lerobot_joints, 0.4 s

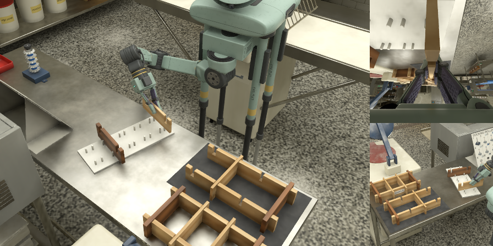R joints 96 79 -58 119 -54 92 141, 564 -128 968, 23 63 -74, -94 35 0, 9. Torso joints 583. Base. Camera 1515 583 1921, -65 -39 -66, -52 85 1
{"j1.pos": 96.4, "j2.pos": 78.7, "j3.pos": -57.9, "j4.pos": 119.2, "j5.pos": -54.1, "j6.pos": 92.2, "j7.pos": 141.5, "grip.pos": 8, "t1.pos": 582.6, "forward.pos": 0.0, "left.pos": 0.0, "turn_left.pos": 0.0}

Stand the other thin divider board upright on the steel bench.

{"j1.pos": 86.3, "j2.pos": 97.3, "j3.pos": -56.4, "j4.pos": 113.8, "j5.pos": -50.5, "j6.pos": 98.4, "j7.pos": 139.7, "grip.pos": 0, "t1.pos": 584.4, "forward.pos": -0.1, "left.pos": 0.2, "turn_left.pos": 0.0}
